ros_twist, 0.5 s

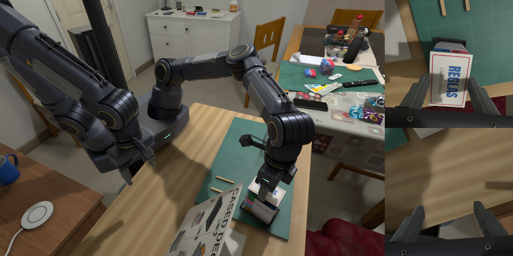R 353 -149 178, 0 0 -100, 10 -99 0, 72. L 626 87 140, -1 0 -100, -12 99 0, 57. Base. Camera 725 -254 647, -57 48 -67, 67 74 -5

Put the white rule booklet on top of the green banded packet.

right_twist: {linear: {x: 0.000, y: 0.001, z: 0.000}, angular: {x: 0.00, y: 0.00, z: 0.00}}
right_gripper: {position: 0.072}
left_twist: {linear: {x: 0.003, y: -0.003, z: -0.012}, angular: {x: 0.00, y: 0.00, z: -0.03}}
left_gripper: {position: 0.044}
cmd_vel: {linear: {x: 0.000, y: 0.000}, angular: {z: 0.000}}
